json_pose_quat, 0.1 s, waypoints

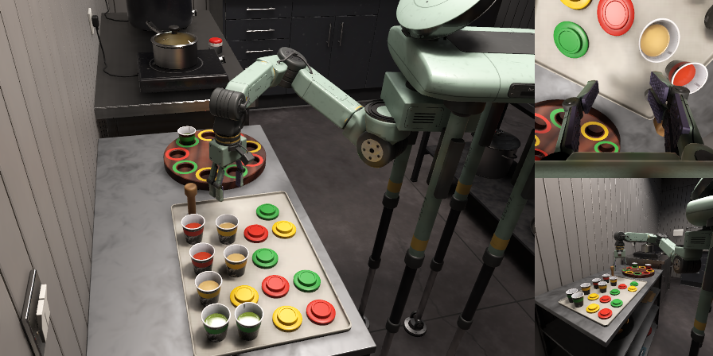R 657 108 923, 0 -1 -100, 72 69 -1, 70. Base. Camera 626 1120 1657, -6 -82 -57, -100 4 5
{"arm": {"position": [0.657, 0.108, 0.923], "rotation": [0.001, 0.391, 0.920, -0.004], "gripper": 0.070}, "base": [0.000, 0.000, 0.000]}

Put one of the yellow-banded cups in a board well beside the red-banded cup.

{"arm": {"position": [0.657, 0.175, 0.907], "rotation": [-0.001, 0.386, 0.923, 0.002]}}
